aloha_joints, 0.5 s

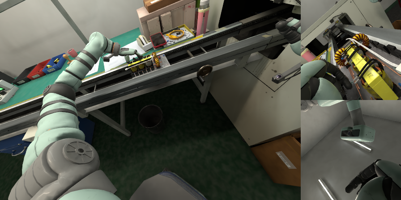R joints 86 37 -45 68 -135 -98 -139, 606 -7 959, 12 88 47, -84 -17 52, 9, tips 13 24 104, 13 55 105, 6 36 62. L joints 41 87 -4 75 149 -85 -25, 597 459 785, 4 -22 -97, -71 68 -19, 12, tips 14 -22 90, 15 -56 92, 5 -36 62. Torso joints 44. Camera 290 55 1100, 35 50 -79, 55 -79 -27
[0.714, 1.527, -0.062, 1.311, 2.595, -1.475, -0.436, 0.14, 0.014, -0.022, 0.090, 0.015, -0.056, 0.092, 0.005, -0.036, 0.062, 1.497, 0.653, -0.790, 1.183, -2.349, -1.703, -2.425, 0.11, 0.013, 0.024, 0.104, 0.013, 0.055, 0.105, 0.006, 0.036, 0.062, 0.044]

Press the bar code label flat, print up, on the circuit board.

[0.825, 1.464, -0.123, 1.205, 2.655, -1.617, -0.342, 0.14, 0.014, -0.022, 0.090, 0.015, -0.056, 0.092, 0.005, -0.036, 0.063, 1.496, 0.651, -0.790, 1.180, -2.349, -1.706, -2.423, 0.11, 0.013, 0.025, 0.104, 0.013, 0.056, 0.105, 0.006, 0.036, 0.062, 0.044]
